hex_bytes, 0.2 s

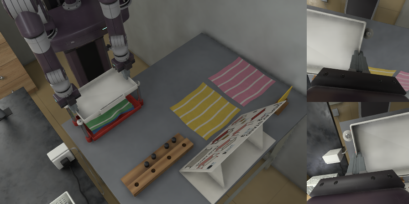R -419 942 688, 0 100 0, 76 0 65, 3. L -200 943 873, 0 100 0, 76 0 65, 3. Base. Camera 1122, -6 80 60, 100 8 0

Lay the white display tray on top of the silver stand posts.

7FD80582C800800800FFF8047FD82F800800800FFF800800800
